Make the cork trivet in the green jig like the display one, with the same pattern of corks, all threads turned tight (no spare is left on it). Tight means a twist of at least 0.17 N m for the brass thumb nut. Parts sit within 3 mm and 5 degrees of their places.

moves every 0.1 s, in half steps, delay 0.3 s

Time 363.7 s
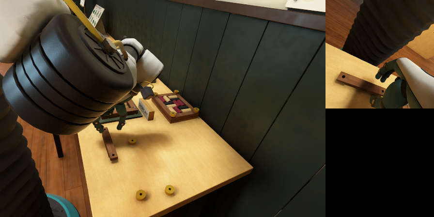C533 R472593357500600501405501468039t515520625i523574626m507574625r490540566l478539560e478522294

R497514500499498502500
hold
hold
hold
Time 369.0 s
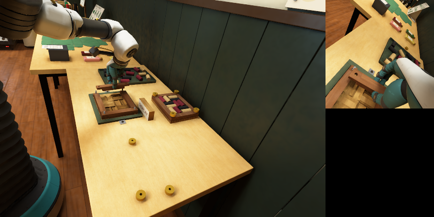C533 R456590428501600500453501588018t515530624i524562626m506563625r490542556l478542551e422515350

hold
hold
hold
hold
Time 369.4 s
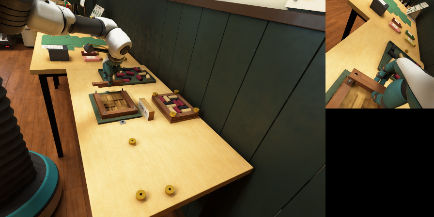C533 R452590432501600500454501589018t515530624i524562626m506563625r490542556l478542551e419515353

hold
hold
hold
hold
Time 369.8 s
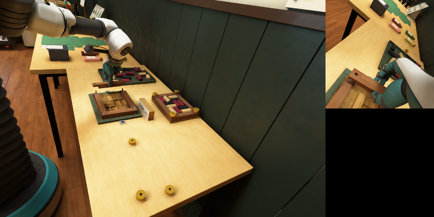C533 R453590431500600500454500589018t515530624i524562626m506563625r490542556l478542551e419515353

R501498498502502504500
R504502498503504505500
R504518498503504505500
R501532498
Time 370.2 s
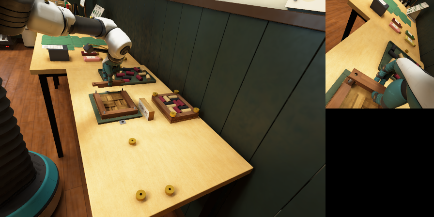C533 R452590432500600500454500589018t515530624i524562626m506563625r490542556l478542551e419515353

R498526499
hold
R499498502500500500500
hold
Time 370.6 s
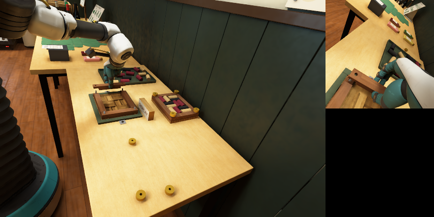C533 R453593431497600502456497590018t515530624i524562626m506563625r490542556l478542551e417518355

hold
R497498500500502500500
R496500502
R496502502
